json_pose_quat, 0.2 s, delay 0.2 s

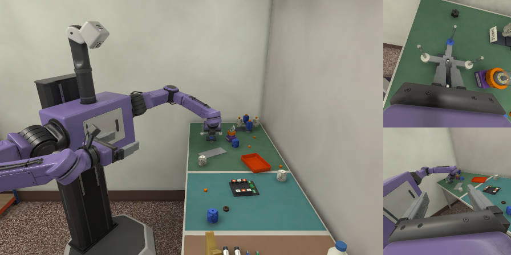R 362 -120 307, -3 100 -7, 99 2 -12, 94. L 324 590 51, -35 59 -73, 86 51 0, 13. Camera 948 -638 667, -49 78 -39, 85 52 -1
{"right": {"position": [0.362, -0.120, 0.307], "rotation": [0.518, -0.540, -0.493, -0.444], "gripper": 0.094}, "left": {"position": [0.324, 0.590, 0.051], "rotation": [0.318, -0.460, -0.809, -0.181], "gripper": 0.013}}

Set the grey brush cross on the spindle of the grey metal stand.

{"left": {"position": [0.325, 0.590, 0.039], "gripper": 0.000}}
